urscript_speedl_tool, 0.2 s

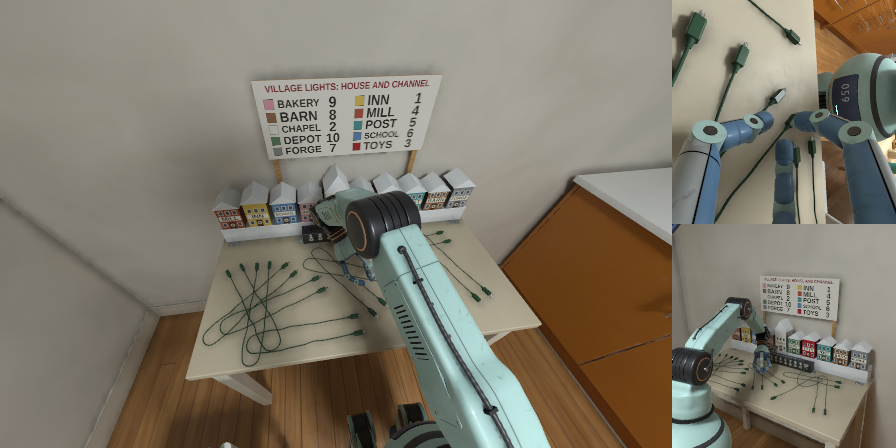R 100 632 381, 55 60 -58, -39 -43 -81, 23, tips 0 -20 146, 17 10 146, -17 10 146. Base. Camera 1503, 0 71 70, 100 0 0

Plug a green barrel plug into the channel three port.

speedl(in_tool([-0.042, -0.013, 0.052, -0.09, 0.11, -0.14]), a=5)
rq_move(214)
set_thumb([0.000, 0.000, 0.000])
set_index([0.000, 0.000, 0.000])
set_middle([0.000, 0.000, 0.000])
set_base([0.000, 0.000, 0.00])
